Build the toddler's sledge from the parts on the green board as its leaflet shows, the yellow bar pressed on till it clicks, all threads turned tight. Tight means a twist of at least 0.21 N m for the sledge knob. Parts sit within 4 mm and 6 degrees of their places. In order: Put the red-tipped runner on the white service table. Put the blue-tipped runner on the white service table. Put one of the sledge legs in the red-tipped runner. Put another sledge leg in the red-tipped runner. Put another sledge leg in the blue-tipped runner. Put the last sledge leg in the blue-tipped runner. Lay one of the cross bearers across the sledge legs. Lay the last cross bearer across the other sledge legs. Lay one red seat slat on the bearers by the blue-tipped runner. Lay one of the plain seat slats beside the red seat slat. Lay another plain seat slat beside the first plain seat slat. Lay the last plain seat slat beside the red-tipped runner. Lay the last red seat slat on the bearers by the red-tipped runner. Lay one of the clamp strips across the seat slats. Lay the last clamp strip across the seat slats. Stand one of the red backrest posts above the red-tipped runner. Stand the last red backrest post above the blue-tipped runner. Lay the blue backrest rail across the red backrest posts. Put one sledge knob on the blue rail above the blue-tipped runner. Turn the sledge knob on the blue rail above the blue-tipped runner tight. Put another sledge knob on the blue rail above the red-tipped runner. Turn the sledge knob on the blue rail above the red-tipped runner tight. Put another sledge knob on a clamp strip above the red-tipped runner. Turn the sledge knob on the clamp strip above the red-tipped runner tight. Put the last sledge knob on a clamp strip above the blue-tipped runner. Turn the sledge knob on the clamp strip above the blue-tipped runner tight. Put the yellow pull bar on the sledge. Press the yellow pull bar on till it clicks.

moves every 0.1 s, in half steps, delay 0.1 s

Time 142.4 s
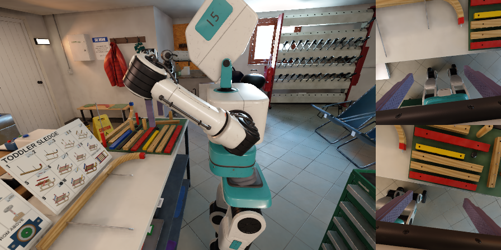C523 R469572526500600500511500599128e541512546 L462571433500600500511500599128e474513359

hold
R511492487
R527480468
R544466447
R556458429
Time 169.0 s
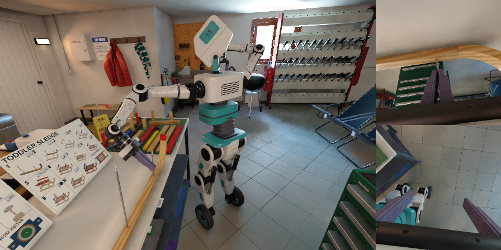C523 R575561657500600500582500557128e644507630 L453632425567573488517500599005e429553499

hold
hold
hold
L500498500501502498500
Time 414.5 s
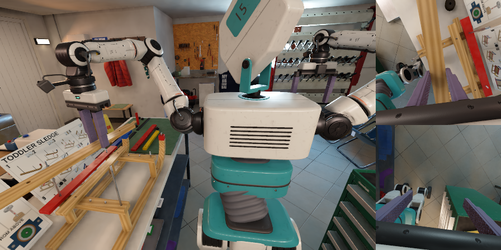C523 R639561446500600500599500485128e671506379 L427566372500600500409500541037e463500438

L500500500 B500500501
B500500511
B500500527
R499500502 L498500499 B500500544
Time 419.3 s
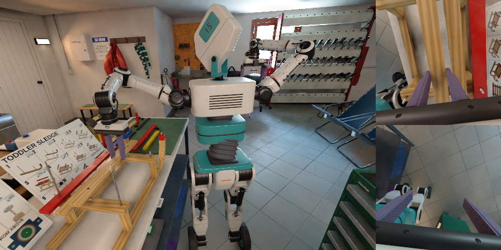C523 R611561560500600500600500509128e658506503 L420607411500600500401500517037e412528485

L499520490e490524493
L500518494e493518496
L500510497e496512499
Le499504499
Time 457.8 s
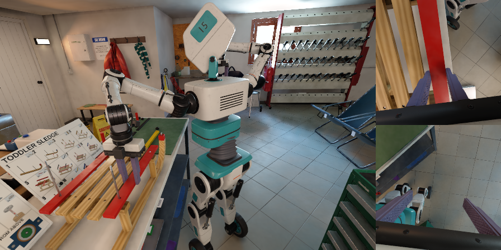C523 R558561582500600500581500558128e628506556 L444611378500600500599500485037e417526446

L500508500
L500506500
hold
hold
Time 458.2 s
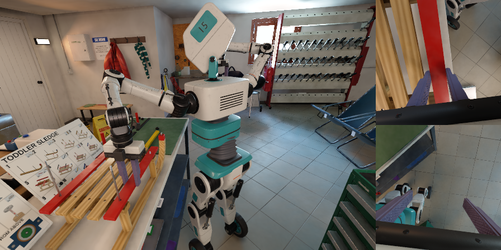C523 R558561582500600500581500558128e628506556 L443613378500600500599500485037e417527446

hold
L500506500
L500514502
hold
L500502500
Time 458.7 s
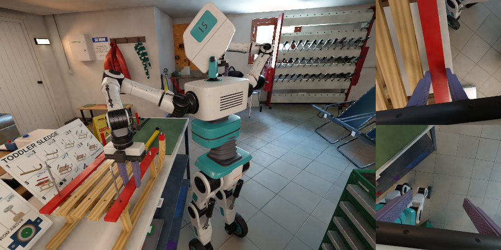C523 R558561582500600500581500558128e628506556 L443615378500600500599500484037e417527445

hold
hold
L500500500500500500510
L500500500500500500509
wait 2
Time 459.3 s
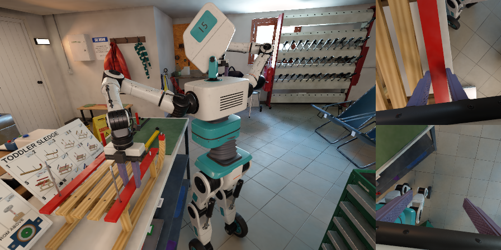C523 R558561582500600500581500558128e628506556 L443615378500600500599500484046e417527445

L500494500
L500470500e504488507
L500442500
L500434502
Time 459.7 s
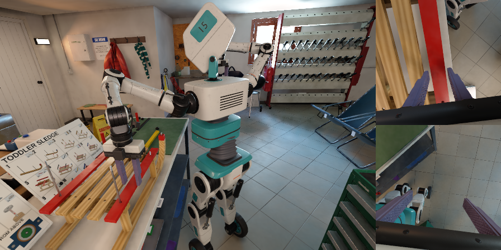C523 R558561582500600500581500558128e628506556 L443610378500600500599500485046e417526446

L500440500
L500466500
L500490500
hold
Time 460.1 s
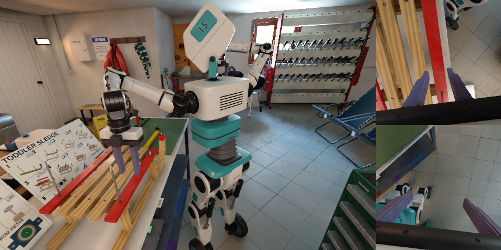C523 R558561582500600500581500558128e628506556 L444600378500600500599500485046e418524448

hold
L479500522500520500497
L456500546500538500493e512486563
L442500564500548500500e519484582
L436500574500556500489e522488587
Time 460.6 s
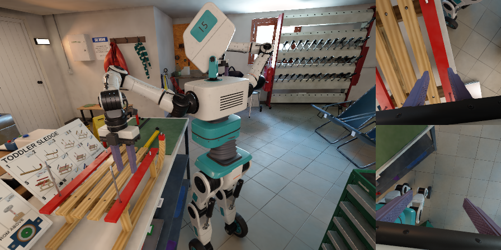C523 R558561581500600500581500558128e628506556 L439600383500600500596500470046e419523455

L432500575500560500500e526490586
L432500575500558500497e530494579
L435500578502558500500e535494572
L436500580502558501500e537494567
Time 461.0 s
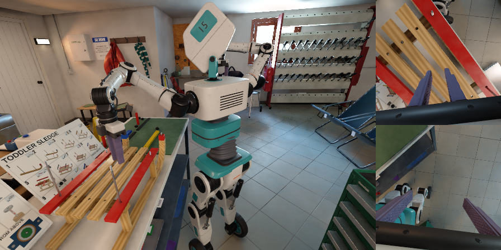C523 R558561582500600500581500558128e628506556 L424600399500600499573499432032e425521474

L435498585502558501500e539498564
L436498590502558501500e540500562
L442500597500558502500e546500559
L445500601500558500500e547500554
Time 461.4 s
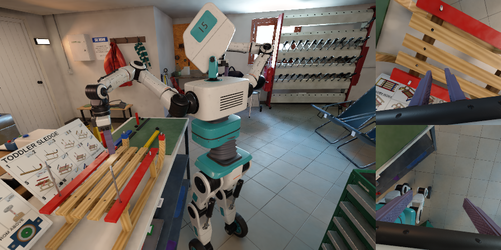C523 R558561582500600500581500558128e628506556 L410600419500600500536500407032e434521489

L448500604502558500500e545502546
L450500605502558501500e543504541
L453500609502558501500e543506539
L458500612502558500500e540506535
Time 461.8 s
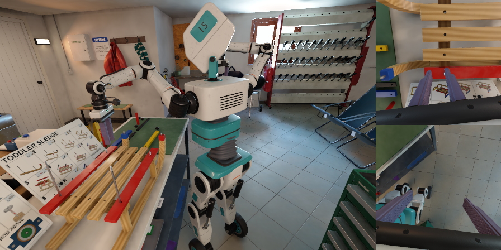C523 R558561582500600500581500558128e628506556 L398600442500600499491499400032e444522501

L461502615502558500500e536506530
L463506616502558501500e531508525
L470514617502558501500e529512524
L476526617502558500500e524518523
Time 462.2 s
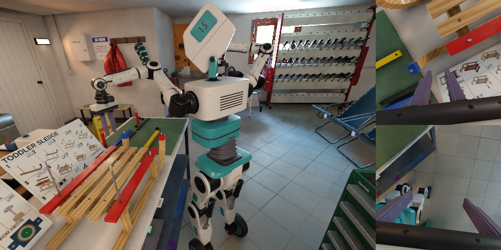C523 R558561582500600500581500558128e628506556 L389600468500600499448500415032e452524508

L482538616502556500500e520522522
L486546615502554501500e516528523
L489554612502554501500e514534521
L493562611502552501500e509536518
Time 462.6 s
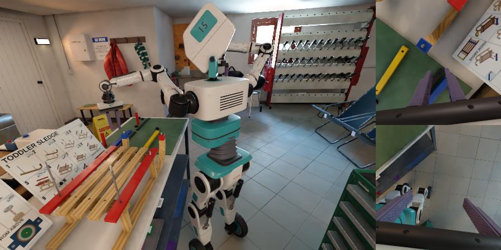C523 R558561582500600500581500558128e628506556 L385608494500600499416500445032e457530513

L494564609502550501500e502540516
L496564606500550500500e497544513
L496566606500550500500e490546509
L495562602502548501500
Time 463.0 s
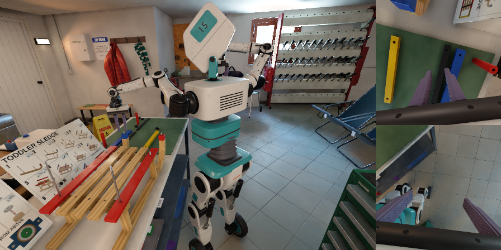C523 R558561582500600500581500558128e628506556 L384622518501600499401500483032e457539517

L496550581502540501500
L496536559502528501500
L497518530502514501500
L498506507
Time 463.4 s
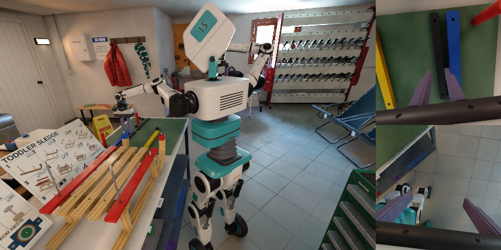C523 R558561582500600500581500558128e628506556 L384633537500600499401500514032e454549517

hold
hold
L496520499
L495540497
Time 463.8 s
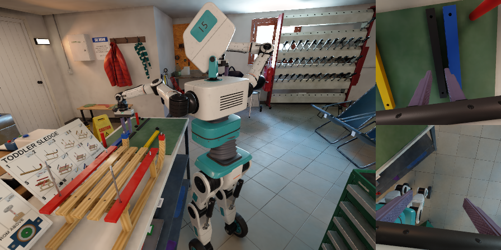C523 R558561582500600500581500558128e628506556 L384634538500600500401500515032e454549517

L497544497
L498536500
L500532500e493514498
L500528500e495508497
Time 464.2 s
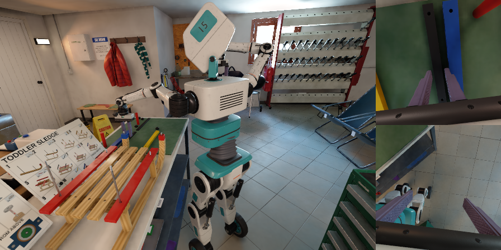C523 R558561582500600500581500558128e628506556 L383643538500600500401500515032e452555517

L500516500
hold
hold
L500500500500500500468
hold
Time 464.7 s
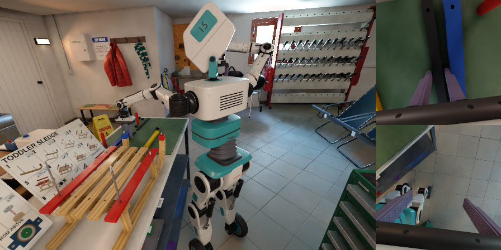C523 R558561582500600500581500558128e628506556 L383647538500600500401500515032e451556517

hold
hold
hold
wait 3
L500478498
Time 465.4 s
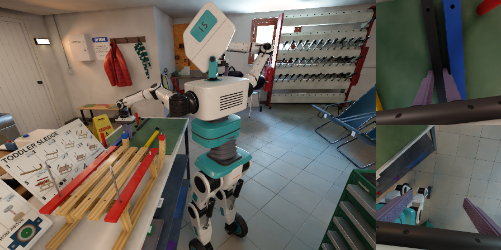C523 R558561582500600500581500558128e628506556 L383647538500600500401500515023e451556517

L500454498
L500446502
L500454500
L500474500
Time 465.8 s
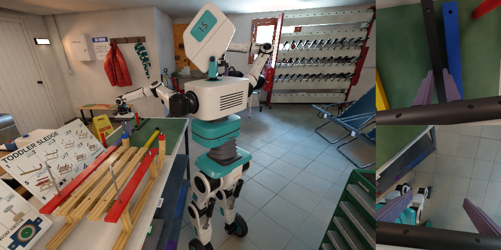C523 R558561582500600500581500558128e628506556 L383638538500600500401500515023e453551517

hold
hold
L500500500
L500494498
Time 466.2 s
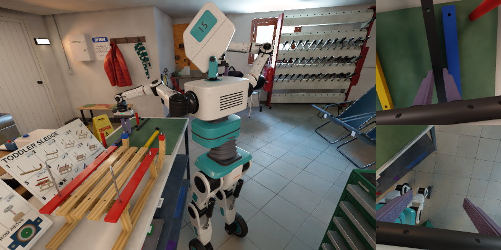C523 R558561582500600500581500558128e628506556 L383636538500600500401500515023e453550517

L500466492500498500500
L501438479500494500500e510458498
L499422449500484500500e513444495
L498420418500476500500e513444493
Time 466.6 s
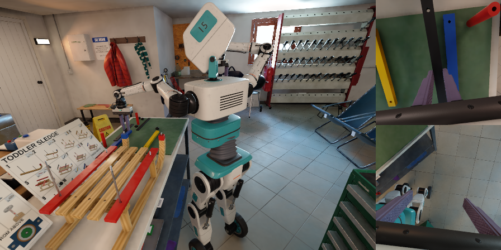C523 R558561582500600500581500558128e628506556 L383626534500600500401500512023e454546517

L496428402500472500500e510448489
L498438395498468499500e505454486
L499444391498466499500e496460484
L501448388498466499500e493462481
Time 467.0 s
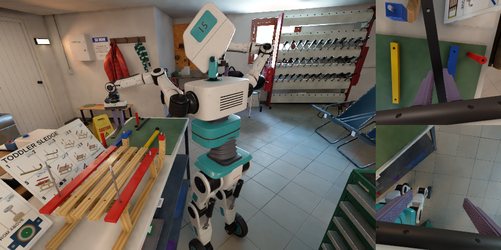C523 R558561582500600500581500558128e628506556 L382611512499600501401500488023e457534515

L505448387498466499500e490464478
L507448389498466499500e488466476
L509446388500468500500e487466474
L513446389500466500500e484466471
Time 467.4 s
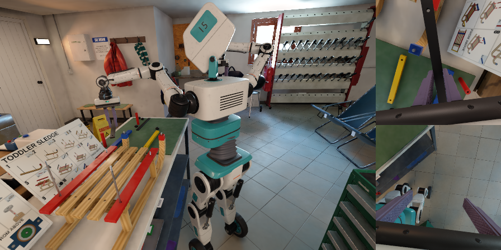C523 R558561582500600500581500558128e628506556 L383599487500600501407500463023e455525510

L518448390498466499500e484468469
L520448392498466499500e483468467
L523446393498466499500e483468465
L527446394498466500500e482470463
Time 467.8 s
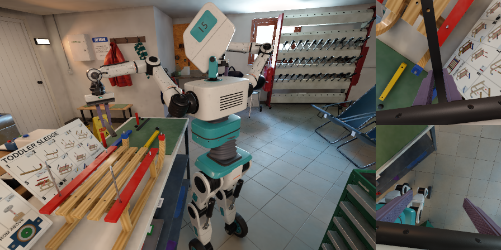C523 R558561582500600500581500558128e628506556 L387587462500600501420500440023e452517503

L531446395500466500500e483470459
L534444397500464498500e482470455
L536444396498464499500e482472453
L538444398498464499500e483472451
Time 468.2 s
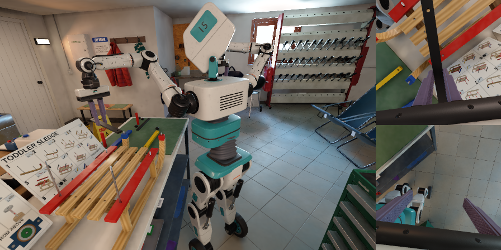C523 R558561582500600500581500558128e628506556 L394575439500600501440501420023e448510493

L543442400498464499500e485472448
L543442402498464500500e486474444
L544444404498464500500e487476439
L545446408500466498500e488478437
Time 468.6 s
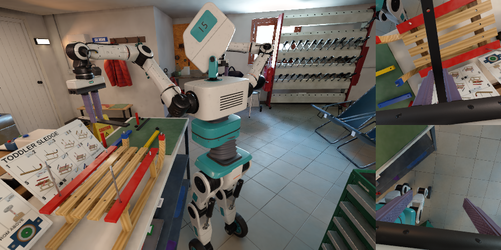C523 R558561582500600500581500558128e628506556 L404562417499600501464500407023e444503481

L537456425500472498500e493482446
L525468444498478500500e496488460
L514484472
hold
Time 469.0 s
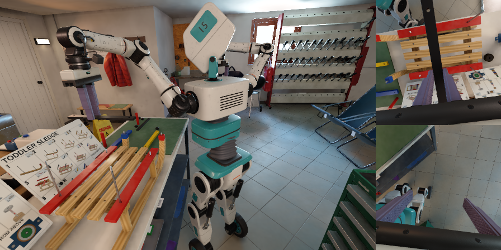C523 R558561582500600500581500558128e628506556 L411553402500600501484500401023e443499469

L500500500
hold
L499500496
L496510474
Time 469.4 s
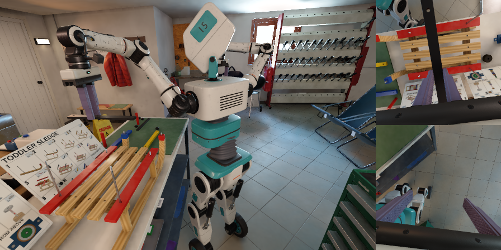C523 R558561582500600500581500558128e628506556 L411553401500600500483500401023e443499468

L491522447
L486534419e476502428
L483540401
L483542399e460528413
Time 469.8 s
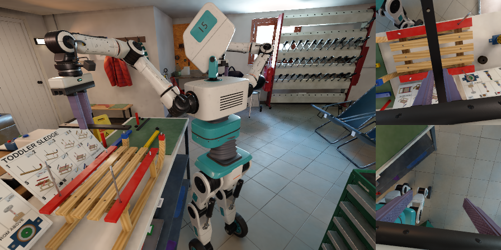C523 R558561582500600500581500558128e628506556 L409559388500600501483501401023e439499459

L485542407e461536419
L488534429e470534439
L492522451e477530458
L496514468e485520473
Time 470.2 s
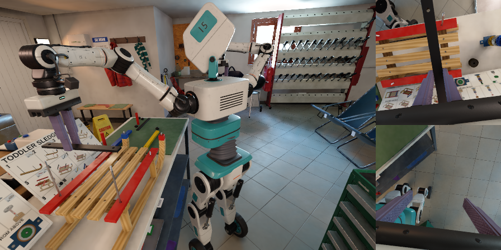C523 R558561581500600500581500558128e628506556 L406567369500600501483501401023e431506441

L496514476e493512479
L497514478e498508482
L498514482e498506482
L499516486
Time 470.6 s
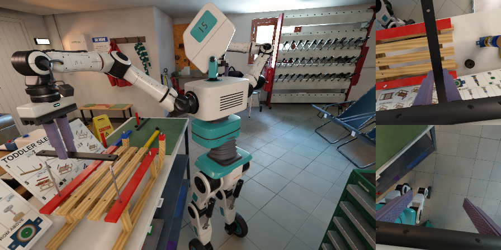C523 R558561582500600500581500558128e628507556 L405570364500600500483500401023e429510435

L499516488
L499510494
hold
L500500500
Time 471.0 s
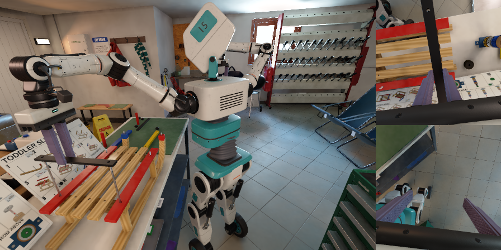C523 R558561582500600500581500558128e628506556 L404573362500600500483500401023e428511433

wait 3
L502502500
L502506500
L500508500
L500508500
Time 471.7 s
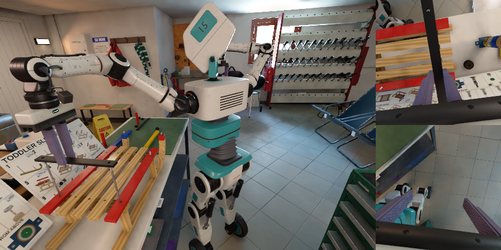C523 R558561582500600500581500558128e628506556 L405574362500600500483500401023e428511433

L500508500
L500506500
L500506500
hold
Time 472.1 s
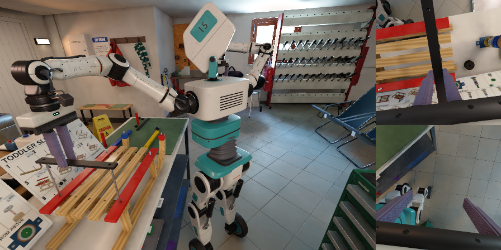C523 R558561582500600500581500558128e628506556 L404576362500600500483500401023e428512433

hold
L500500500
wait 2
L500504500
L500508500
L500510500
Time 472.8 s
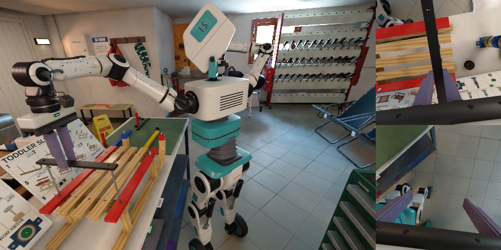C523 R558561582500600500581500558128e628506556 L404577362500600500483500401023e427512433

L500508500
L500508502
L500510502
L500508500
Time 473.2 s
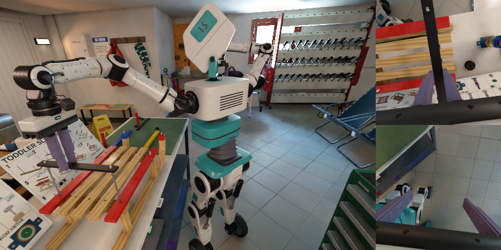C523 R558561582500600500581500558128e628506556 L404579362500600500483500401023e427513434

L501508498
hold
hold
hold
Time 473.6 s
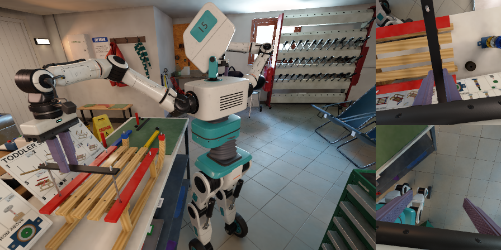C523 R558561582500600500581500558128e628506556 L405580362500600500483500401023e426513434

L500526500e498502500
L500554500e494510500
L500570500e489516499
L500572500e487518497
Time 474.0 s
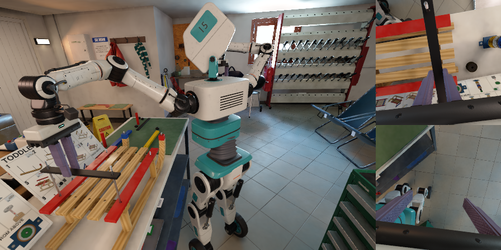C523 R558561582500600500581500558128e628506556 L405586362500600500483500401023e426514434

L500572500e486520495
L500572500e488520493
L500564500e492518492
L500550500e494514491
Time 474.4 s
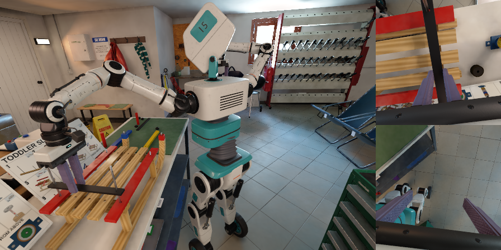C523 R558561582500600500581500558128e628506556 L405603362500600500483500401023e423518433

L500532500
L500520500
hold
L500502500
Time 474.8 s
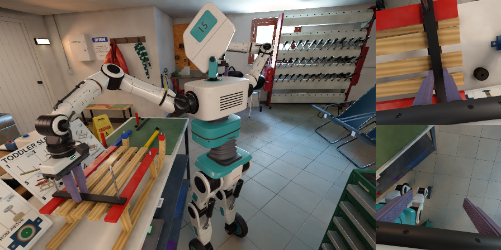C523 R558561582500600500581500558128e628506556 L405611362500600500483500401023e422521431

hold
hold
L500500500500500500510
L500500500500500500509
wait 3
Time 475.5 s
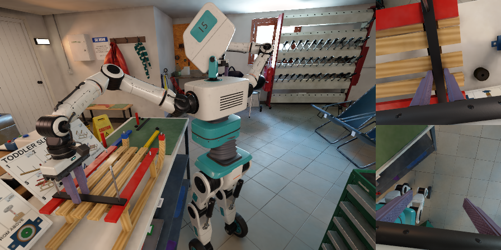C523 R558561582500600500581500558128e628506556 L405612362500600500483500401033e422521431

hold
L500482500
L500452500
L500434500e510480508
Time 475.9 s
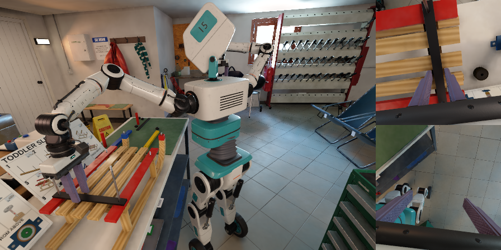C523 R558561582500600500581500558128e628506556 L405609362500600500483500401032e422521432

L500434502e512478505
L500452500
L500480500
hold
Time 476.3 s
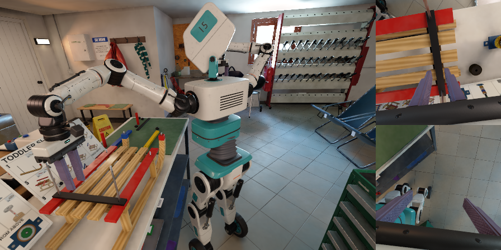C523 R558561582500600500581500558128e628506556 L405596362500600500483500401032e424517434

hold
hold
L492492517500518500500
L482482535500536500500
L477474549500546500500e513474536
